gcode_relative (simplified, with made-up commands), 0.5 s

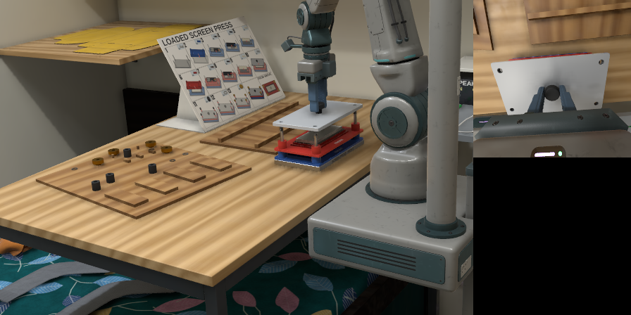R 378 -192 970, 0 -1 -100, 1 -100 1, 29. Base. Camera -539 1342 1461, 58 -75 -33, -80 -59 -7

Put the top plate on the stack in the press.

G91 G1 X0.3 Y0.0 Z-7.4 A0.0 B0.0 C0.0 S0.1
